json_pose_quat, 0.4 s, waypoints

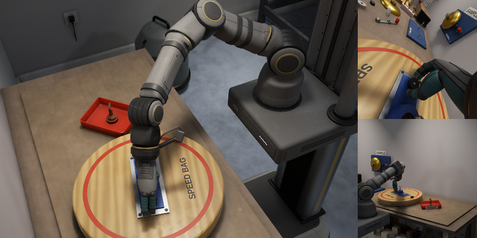R 558 205 954, 0 -1 -100, 48 88 -1, 38, tips 13 14 104, 18 64 105, 3 65 105. Base. Camera 707 725 1752, -28 -65 -70, -91 42 -2
{"arm": {"position": [0.558, 0.205, 0.954], "rotation": [0.002, 0.247, 0.969, -0.007], "gripper": 0.038, "thumb": [0.013, 0.014, 0.104], "index": [0.018, 0.064, 0.105], "middle": [0.003, 0.065, 0.105]}, "base": [0.000, 0.000, 0.000]}

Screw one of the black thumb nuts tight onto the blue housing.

{"arm": {"position": [0.559, 0.203, 0.955], "rotation": [0.000, 0.070, 0.998, 0.003], "index": [0.018, 0.065, 0.105], "middle": [0.003, 0.064, 0.105]}}
